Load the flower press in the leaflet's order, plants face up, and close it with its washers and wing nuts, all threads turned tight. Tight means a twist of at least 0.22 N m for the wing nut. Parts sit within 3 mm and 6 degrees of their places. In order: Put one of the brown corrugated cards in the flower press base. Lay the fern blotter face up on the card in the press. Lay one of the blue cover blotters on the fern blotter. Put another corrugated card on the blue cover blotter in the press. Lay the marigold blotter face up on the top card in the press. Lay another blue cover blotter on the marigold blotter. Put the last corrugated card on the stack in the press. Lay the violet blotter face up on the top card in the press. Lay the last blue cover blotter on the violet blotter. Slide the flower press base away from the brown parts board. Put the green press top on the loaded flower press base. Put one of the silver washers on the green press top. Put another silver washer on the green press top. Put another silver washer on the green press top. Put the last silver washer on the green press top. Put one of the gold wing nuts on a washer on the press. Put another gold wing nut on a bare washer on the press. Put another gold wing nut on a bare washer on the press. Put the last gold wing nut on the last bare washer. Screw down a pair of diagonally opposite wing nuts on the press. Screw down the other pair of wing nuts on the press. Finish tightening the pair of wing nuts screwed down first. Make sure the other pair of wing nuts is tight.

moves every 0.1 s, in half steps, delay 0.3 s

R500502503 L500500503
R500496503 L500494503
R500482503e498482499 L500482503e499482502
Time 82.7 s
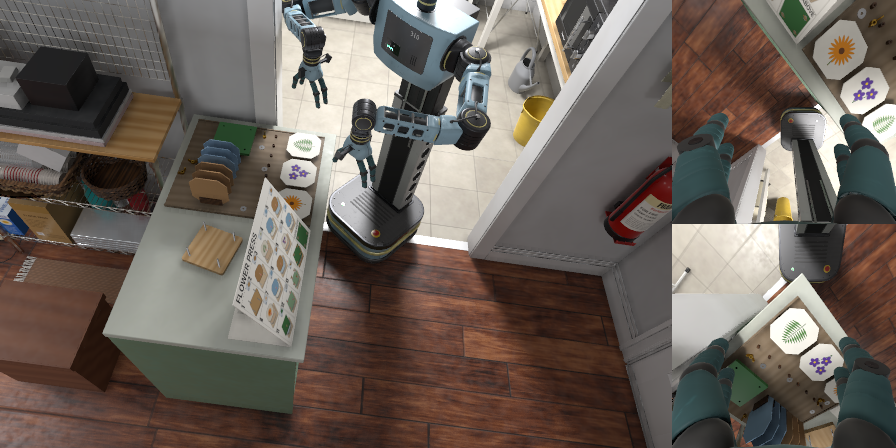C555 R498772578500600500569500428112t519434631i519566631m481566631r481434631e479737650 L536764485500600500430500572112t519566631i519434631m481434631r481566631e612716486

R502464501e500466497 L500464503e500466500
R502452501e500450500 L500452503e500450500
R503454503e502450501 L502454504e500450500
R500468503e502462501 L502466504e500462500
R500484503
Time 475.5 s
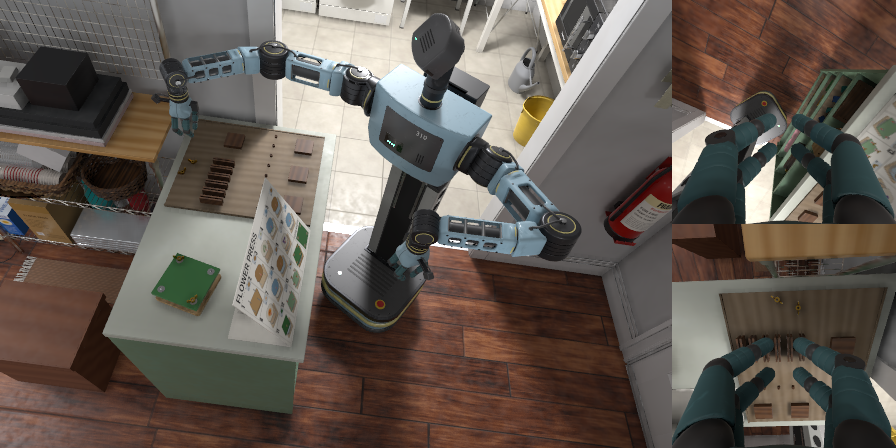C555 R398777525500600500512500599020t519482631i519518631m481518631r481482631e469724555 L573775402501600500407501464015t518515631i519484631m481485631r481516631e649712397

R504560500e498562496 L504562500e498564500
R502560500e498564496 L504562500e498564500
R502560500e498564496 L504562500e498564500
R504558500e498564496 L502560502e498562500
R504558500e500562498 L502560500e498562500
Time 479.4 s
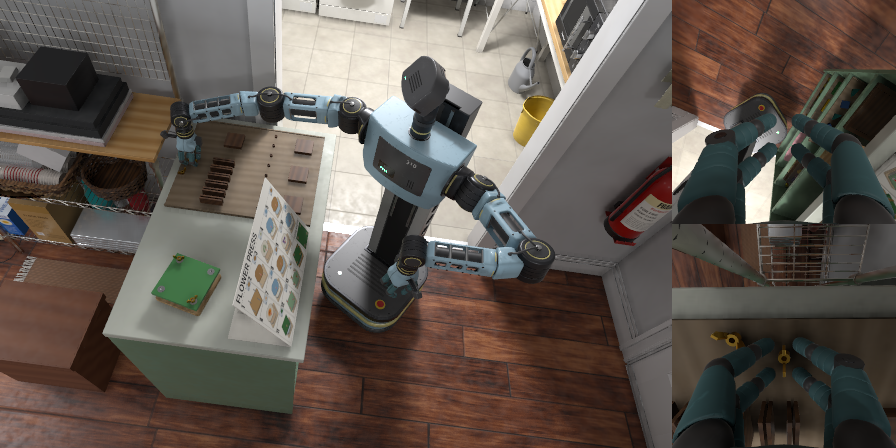C555 R391826536500600500510500600016t519484631i519516631m481516631r481483631e467761547 L573803402501600500407501464015t518515631i519484631m481485631r481516631e649742397

Rt500505500i500496500m500496500r500504500
Rt500505500i500496500m500496500r500504500
Rt500505500i500495500m500496500r500504500
Rt500499500i500500501m500496500r500504500
Rt500499500m500496500r500504500
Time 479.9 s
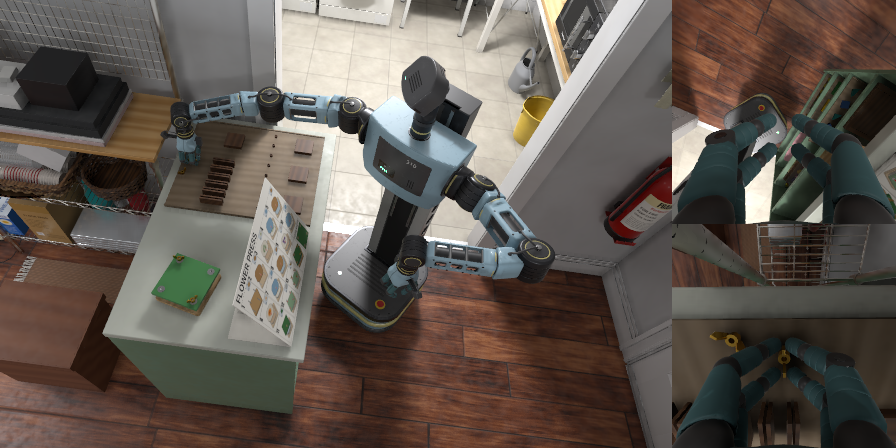C555 R391826536500600500510500600002t519490631i519509631m481510631r481489631e467761547 L573803402501600500407501464015t518515631i519484631m481485631r481516631e649742397

Rt500504498i500494497m500497498r500503498
Rt500509496i500488494m500491495r500509495
Ri500487494m500489495r500511495
Rt500508497r500511495
R504496500m500490495
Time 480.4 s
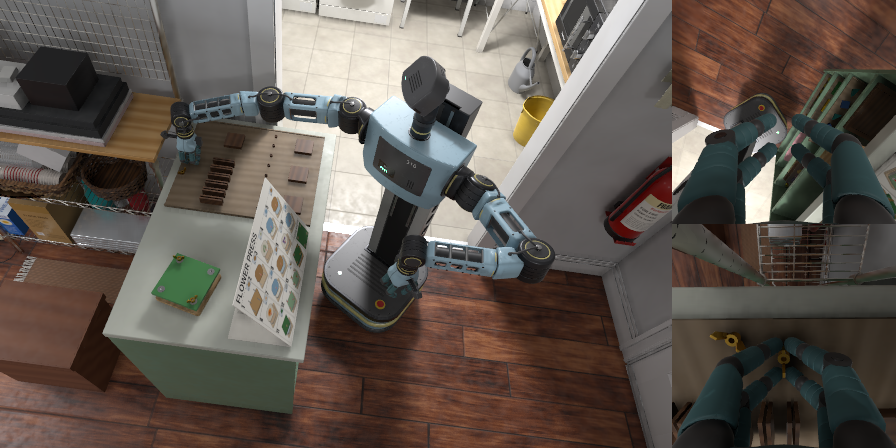C555 R391826536500600500510500600000t519492631i519507631m481508631r481492631e467761547 L573803402501600500407501464015t518515631i519484631m481485631r481516631e649742397

R504492500m500489495
R504484500i500488494r500511495
R504464500500498500500t500508497i500487494
R506442496500494500500
R516416477500478500500t500508496m500488494r500512494
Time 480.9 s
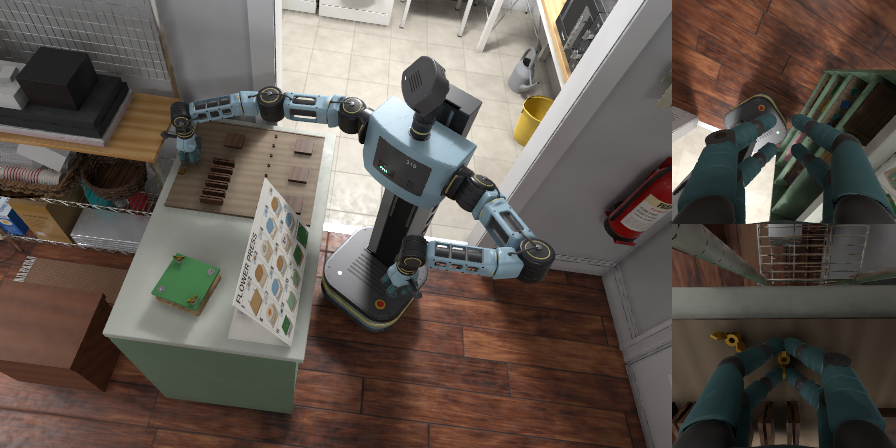C555 R391826536500600500510500600000t519493631i519507631m481507630r481492630e467761547 L573803402501600500407501464015t518515631i519484631m481485631r481516631e649742397

R530402452500456500500t500509496i500485493r500513494
R548406421500430500500t500510495i500484492m500486493r500514493
R560422402500410500500
R559448404500410498500
R552472418500424498500
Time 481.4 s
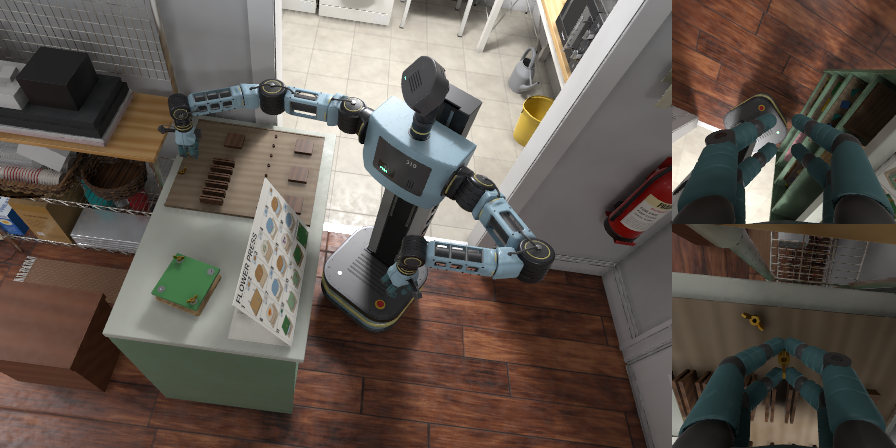C555 R394813532499600500496500600000t519494631i519507631m481507630r481493630e468757551 L573803402501600500407501464015t518515631i519484631m481485631r481516631e649742397

R536488447500450498500
hold
hold
hold
hold
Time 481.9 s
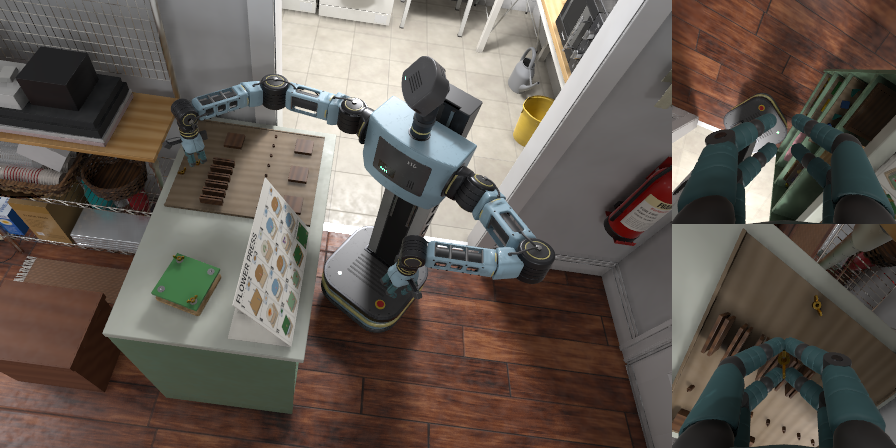C555 R403805516499600500448499586000t519494630i519507631m481507630r481493630e469754555 L573803402501600500407501464015t518515631i519484631m481485631r481516631e649742397

hold
R502494500e500492496 L504496500
R502482500e498478498 L504482500e498484500
R502462500e500460498 L504464500e498466500
R504444500e500448498 L502446500e498450500
R504432500e498440496 L502434500e498440500
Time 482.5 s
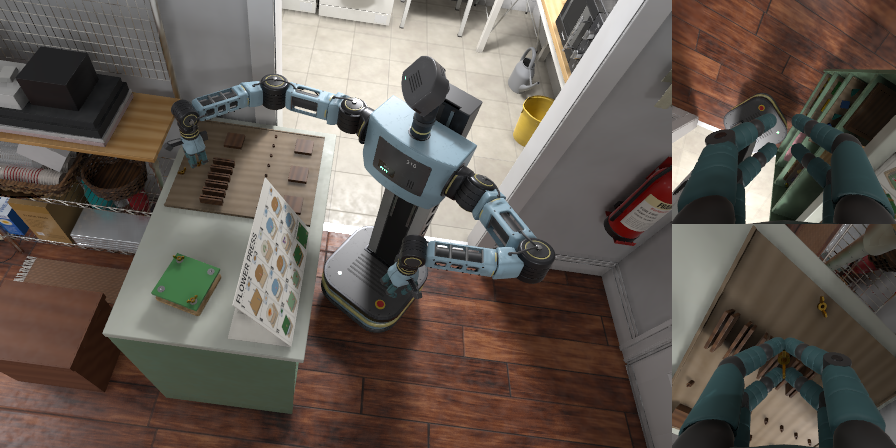C555 R403804515500600500446500584000t519494630i519507631m481507630r481493630e469754555 L573802402501600500407501464015t518515631i519484631m481485631r481516631e649742397

R504426500e498438496 L502430502e498436500
R502430500e498438496 L502432502e498438500
R502444500e498442498 L502444502e498442500
R502464500e500454498 L504464500e498456498
hold
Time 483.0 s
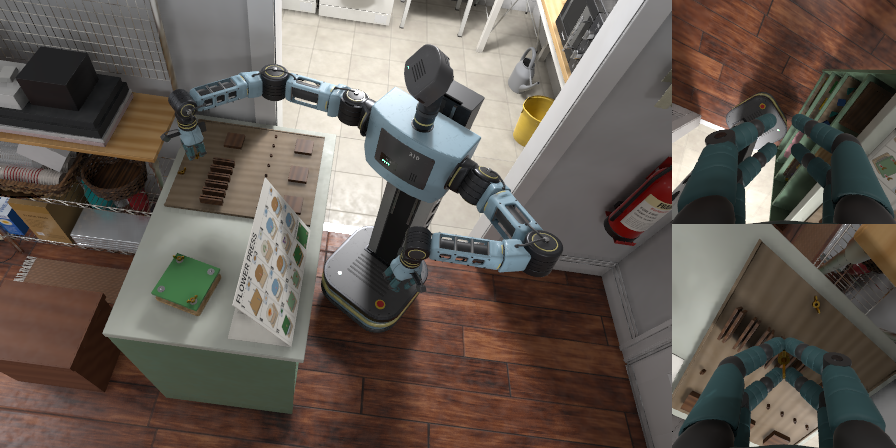C555 R403795515500600500446500584000t519494630i519507631m481507630r481493630e469745555 L573793402500600500407501464015t518515631i519484631m481485631r481516631e649732397

hold
hold
L502498500
hold
hold
